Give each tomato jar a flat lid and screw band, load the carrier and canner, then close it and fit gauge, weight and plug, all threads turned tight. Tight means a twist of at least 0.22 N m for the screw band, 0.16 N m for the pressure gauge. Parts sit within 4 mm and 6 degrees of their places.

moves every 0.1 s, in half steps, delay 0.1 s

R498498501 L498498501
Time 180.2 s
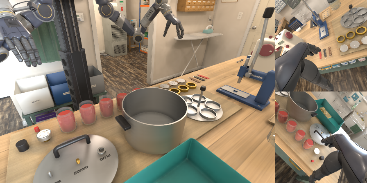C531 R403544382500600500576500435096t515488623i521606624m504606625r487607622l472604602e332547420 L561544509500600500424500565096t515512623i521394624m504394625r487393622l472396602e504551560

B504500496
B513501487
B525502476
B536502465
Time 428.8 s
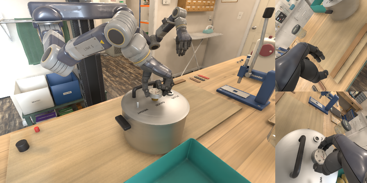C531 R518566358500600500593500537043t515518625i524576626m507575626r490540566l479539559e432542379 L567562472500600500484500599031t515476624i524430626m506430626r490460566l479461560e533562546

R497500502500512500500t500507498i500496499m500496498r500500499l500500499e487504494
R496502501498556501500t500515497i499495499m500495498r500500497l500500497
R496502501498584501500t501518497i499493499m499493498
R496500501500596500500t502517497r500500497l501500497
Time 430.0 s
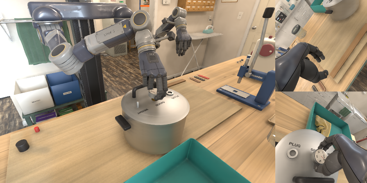C531 R518566358500600500512500401041t513518624i523574625m506574625r491540558l479540552e440542385 L567562472500600500484500599031t515476624i524430626m506430626r490460566l479461560e534562546

R497500499501586502500
R497500502500548500500
R497500502500516500500t505517497r500501499l500501499
hold
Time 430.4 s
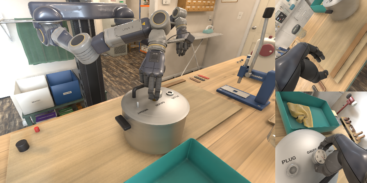C531 R518566358500600500472500404041t513518624i523574625m506574625r490541557l478541551e450537393 L567562472500600500484500599031t515476624i524430626m506430626r490460566l479461560e534562546

hold
R498498501501498502500t502511499i500496500m500495499r500501500
R498498501501490502500t500503500i500499500m500499500r500500501
R498498501502460499500t499499500i500501500m500501500e465516466
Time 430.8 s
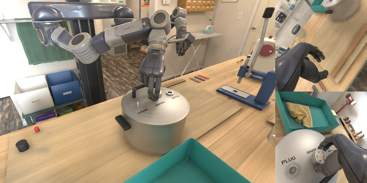C531 R518566358499600499475499403042t514518624i524575625m506575625r490542557l478542551e450537393 L567562472500600500484500599031t515476624i524430626m506430626r490460566l479461560e534562546

R498498501502426499500t499498500i500502500m500502500r500499500
R496500501503408501500t499497500i500504500m500503500
R494500502503404501500t500497500m500504500e426532451
R494498502500402500500t500497500
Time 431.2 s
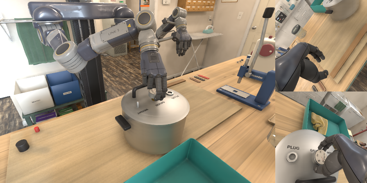C531 R518566357500600500536500407049t514514624i524578625m506578625r490541557l478542551e435544381 L567562472500600500484500599031t515476624i524430626m506430626r490460566l479461560e534562546

R497498502500400500500r500500501l500499501
R497498502502400499500t501499500i500501500r500500504l500498504
R497498502502400499500t501500500r500499504l500499503e467510486
R497498499502400499500i500501500r500500506l501499505
